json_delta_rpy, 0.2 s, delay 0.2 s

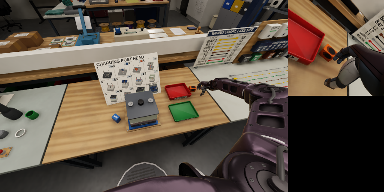R 523 -525 65, 0 0 -100, 96 -27 0, 50, tips 13 8 104, 20 70 105, 5 70 105, -8 33 55, -18 33 50. Base. Head -13 52. Camera 124 -20 642, 61 -13 -78, -22 -98 0

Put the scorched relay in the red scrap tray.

{"arm": {"position": {"x": 3.1, "y": 1.2, "z": -1.2}, "rotation": {"roll": 0.0, "pitch": 0.2, "yaw": 0.0}}, "base": {"forward": 33.5, "left": 3.4, "turn_left": 0.0}}
